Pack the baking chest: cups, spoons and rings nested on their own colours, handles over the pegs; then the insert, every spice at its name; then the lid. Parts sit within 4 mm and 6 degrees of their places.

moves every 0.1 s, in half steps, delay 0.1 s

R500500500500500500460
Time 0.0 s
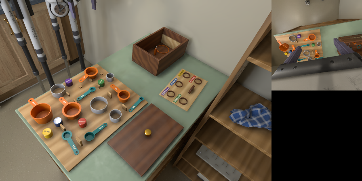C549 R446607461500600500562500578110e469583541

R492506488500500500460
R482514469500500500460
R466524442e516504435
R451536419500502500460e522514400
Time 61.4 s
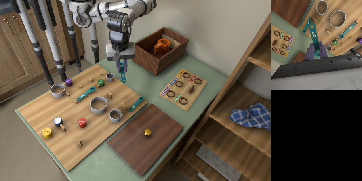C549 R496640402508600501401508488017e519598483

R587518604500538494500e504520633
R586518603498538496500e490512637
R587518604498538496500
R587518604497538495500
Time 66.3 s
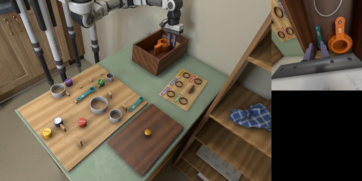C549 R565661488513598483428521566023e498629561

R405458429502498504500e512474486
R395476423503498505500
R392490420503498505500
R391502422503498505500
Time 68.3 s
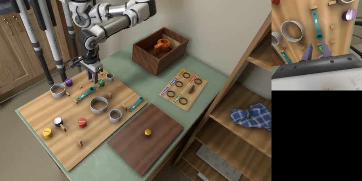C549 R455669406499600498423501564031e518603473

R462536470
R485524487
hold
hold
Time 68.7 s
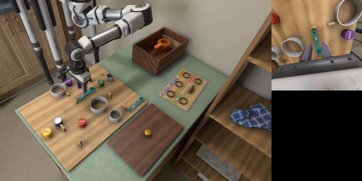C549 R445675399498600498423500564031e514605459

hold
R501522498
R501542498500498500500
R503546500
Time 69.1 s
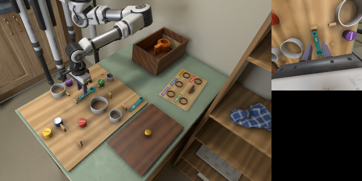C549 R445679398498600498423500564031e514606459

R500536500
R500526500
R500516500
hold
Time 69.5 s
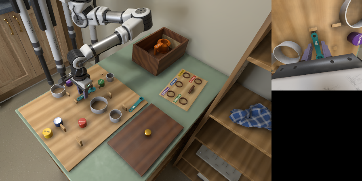C549 R445686398498600498422500563031e514610457

R500502500
R500500500500500500483
hold
hold
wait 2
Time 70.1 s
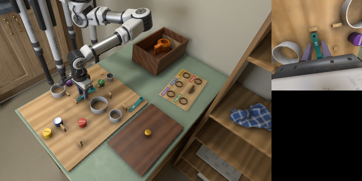C549 R445686398498600498422500563028e514610457

hold
hold
hold
R502474501
R506446502
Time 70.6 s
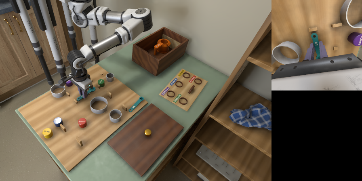C549 R445686398498600498422500563017e514610457

R522422514e509470539
R542412531e518468565
R568418550e526470599
R590432564500500497500e529482623
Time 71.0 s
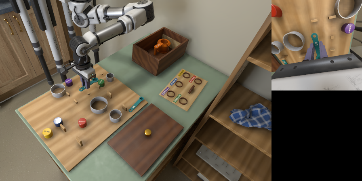C549 R452669403498600497422500563017e516604465

R602452575498500496500
R607466579498502496500
R609476578498502496500
R611482580500502494500
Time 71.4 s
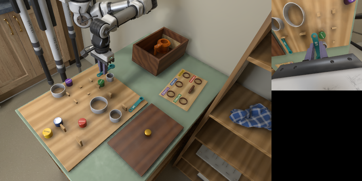C549 R473659419500600496423503564017e521603494

R612488581500502494500
R611488580498502493500
R611488580
R612488581500502494500
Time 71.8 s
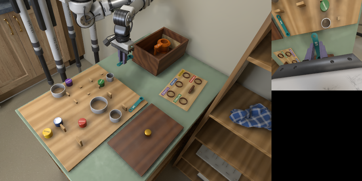C549 R496656436504600494424507565017e519608523

R614488579498502493500
R614488579497502495500
R614490579497502495500
R612492578498502493500
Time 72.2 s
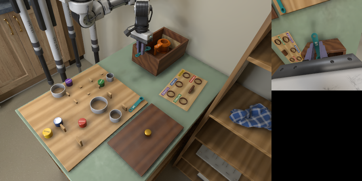C549 R520653453507599492425510566017e511615544

R612496578
R612504581500500494500
R612516581497500495500
R609530575
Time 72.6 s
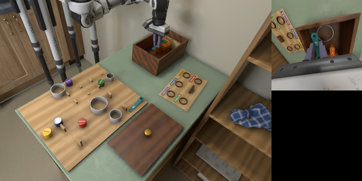C549 R543653470510599491426514566017e504620555

R597550568500500497500
R582568558501500496500
R558582540e495550509
R534586522
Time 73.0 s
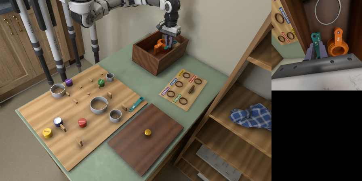C549 R562664484512599490427516566017e501627559

R515572507
R504548501
R500524500
hold
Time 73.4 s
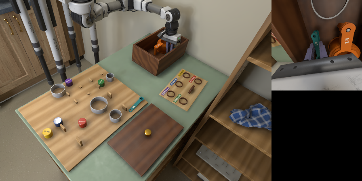C549 R565677486512599490427516566017e500635560

hold
R500500497
hold
hold
R500502500
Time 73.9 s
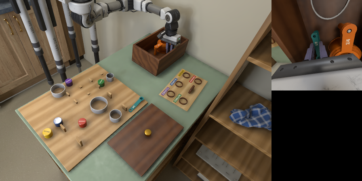C549 R565678486512599490427516566017e500636559

R500506500499502502500
R498510499
R500512500
R500512500
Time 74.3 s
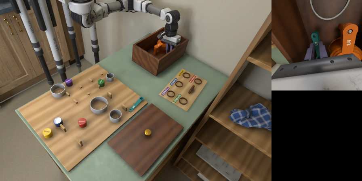C549 R565679486512599489427516567017e500636560

R499510502
R499508502
R500504500
hold
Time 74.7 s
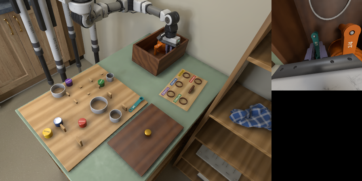C549 R565681486512599489427516567017e499637560

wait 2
R500498500500500500510
R500500500500500500506
R500500500
hold
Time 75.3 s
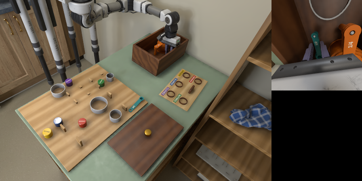C549 R565681486512599489427516567028e499637560

hold
hold
hold
R500474500
R500444500
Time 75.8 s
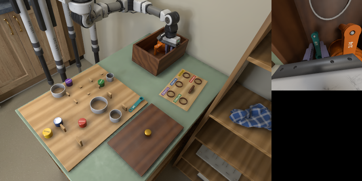C549 R565681486512599489427516567023e499637560

R502408501
R501384498
R497376492
R489386480500500500508
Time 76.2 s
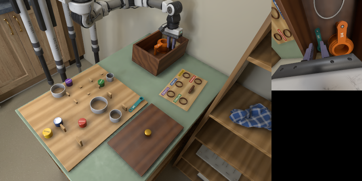C549 R565664486512599489427516567023e501628559

R475412452
R462442425502500501500e517440467
R446478401503498503500e525446456
R438502388503496503500e533462444
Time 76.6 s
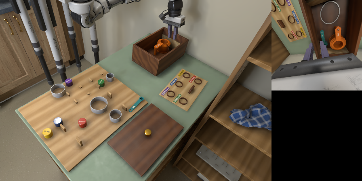C549 R561645479512599489427516567023e504615553

R436524381506496502500
R437534383507496504500
R436540384506496505500
R436544387506496505500
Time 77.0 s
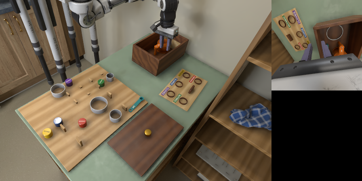C549 R547647452510599494425511565031e512609539

R436546387507496504500
R438546386507496504500
R438544386505496504500
R438544388505498504500
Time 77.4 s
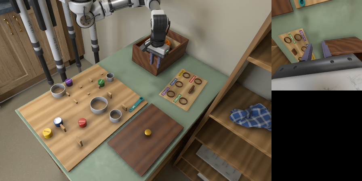C549 R535656431507600499423506563031e520608517

R438544388505498504500
R438546388505496504500
R442546395
R452546409502500501500
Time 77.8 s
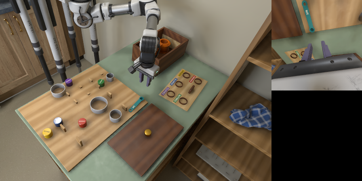C549 R521667404504600504421500561031e523610491

R469544441
R487538473
R498524493
hold
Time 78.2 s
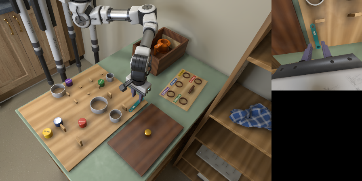C549 R513676390503600506421499561031e522615477

hold
hold
hold
R502520501500498500500
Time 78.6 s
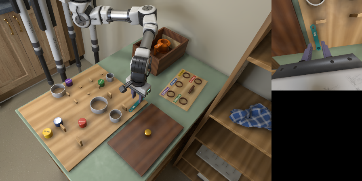C549 R513677390503600505421499561031e522616477

R500540503
R500546503
R500536500
R500524500
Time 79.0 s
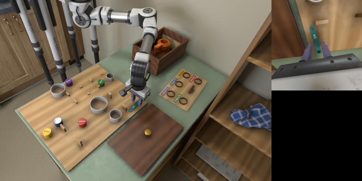C549 R514684390503600505420499560031e523619477

R500514500
R500508500
hold
hold
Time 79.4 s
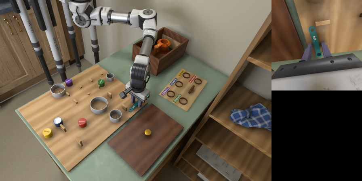C549 R514687390503600505420499560031e523620477

R500500500500500500483
hold
hold
hold
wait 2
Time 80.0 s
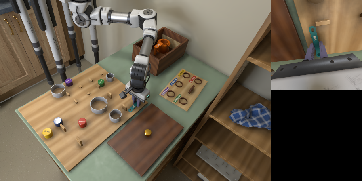C549 R514687390503600505420499560018e523620477

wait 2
R502476501
R505450507
R516426530
R531418556
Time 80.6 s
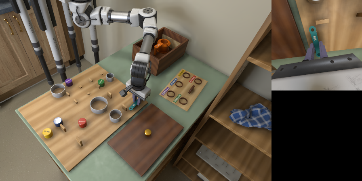C549 R514682391503600505420500560017e523618478

R543422579498500499500
R551434594498502499500e502474602
R556446601497504500500
R559454603497504500500
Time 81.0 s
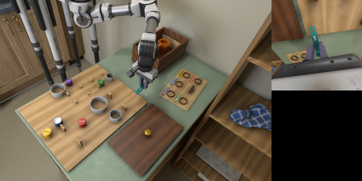C549 R522666406504600504421501561017e523610494

R560456605497502497500
R559456606497502497500
R559456606497504497500
R559458606496504499500
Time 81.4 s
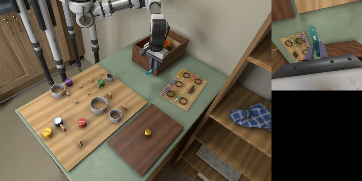C549 R535656428505600501422504563017e520607517

R560458605496504499500
R561460607
R561466607498504499500
R562476609497504497500
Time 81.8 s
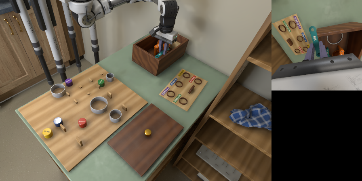C549 R547648451506600497424507565017e513607536

R562492609497504497500
R559508606496502499500
R552532593
R544556578498502499500
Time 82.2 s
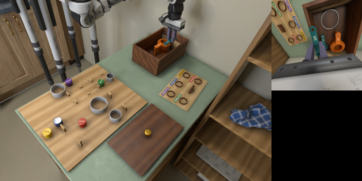C549 R560645474507600494426509567017e506610549

R533580560
R523596544
R513598525
R507590514
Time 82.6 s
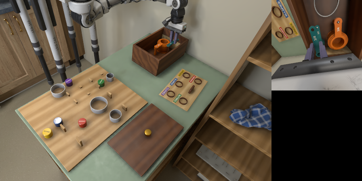C549 R567661488507599493427510567017e502620556

R502568504
R500544500e500530506
R500522500
hold
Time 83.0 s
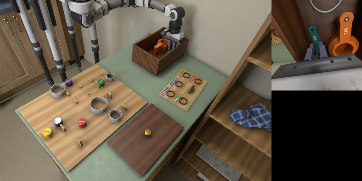C549 R568676490508599493427510567017e501628558

hold
hold
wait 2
R501502498
R501506498
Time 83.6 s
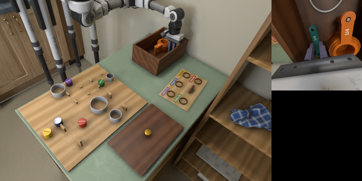C549 R568677490508599493427510567017e501629558

R500510500
R500510500
R500510500
R498510499
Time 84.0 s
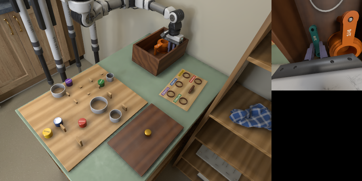C549 R568678490508599493427510567017e501630558

R498508499
R500504500
hold
hold
hold
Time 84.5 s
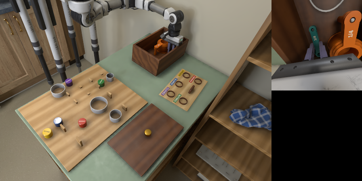C549 R568680490508600493427510567017e501630558

R500500500500500500510
R500500500500500500506
hold
hold
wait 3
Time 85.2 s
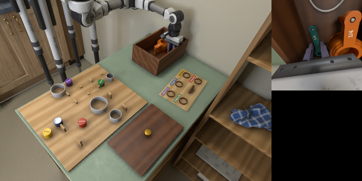C549 R568680490508599493427510567023e501630558

hold
R500478500
R496454499
R476436485
R452434470
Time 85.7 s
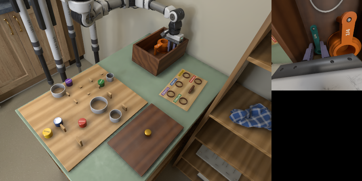C549 R568675490508599493427510567023e501628558

R424440453
R405448442500498503533
R396452437502498504500
R393454434503498505500
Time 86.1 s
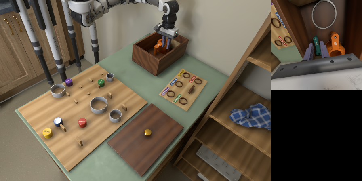C549 R556664482508599493427510567023e500621558

R391456433503496505500
R391456433
R393456434502498504500
R393456434503498505500
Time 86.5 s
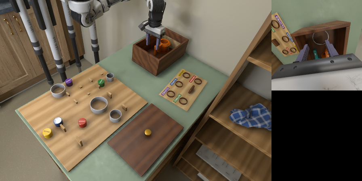C549 R531653466506600496425507565056e503612554

R393458431503496505500
R391462430
R388472430502498504500
R390486432502498507500
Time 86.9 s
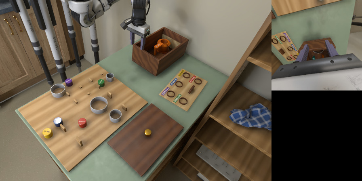C549 R509644452504600498423504564056e508601542

R396508434e530480413
R405528439502498504500e536500409
R421554451e532510417
R436576461e536532428
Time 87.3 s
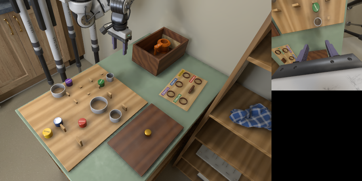C549 R487645439501600500422501563056e514596524

R454596474e538560440
R470604482e531560455
R484588491499500502500
R493560496
